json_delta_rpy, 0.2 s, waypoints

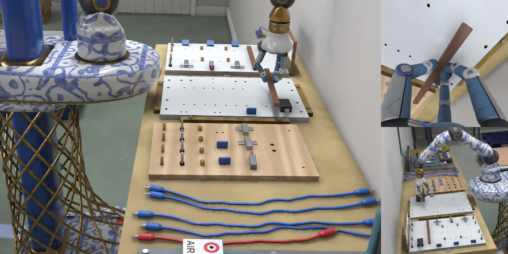R 575 22 89, -1 0 -100, 100 0 -1, 7, tips 0 -23 146, 5 3 145, -5 3 146. Base. Camera 302 -1434 681, 1 88 -47, 100 0 2

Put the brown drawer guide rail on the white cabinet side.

{"arm": {"position": {"x": -6.8, "y": 51.3, "z": -2.3}, "rotation": {"roll": 0.1, "pitch": 0.1, "yaw": 0.0}, "grip": 0.11, "thumb": {"thumb_x": 0.0, "thumb_y": 22.9, "thumb_z": -11.5}, "index": {"index_x": -26.3, "index_y": -16.0, "index_z": -22.8}, "middle": {"middle_x": 25.5, "middle_y": -14.5, "middle_z": -22.2}}, "base": {"forward": 0.2, "left": 0.0, "turn_left": 0.0}}
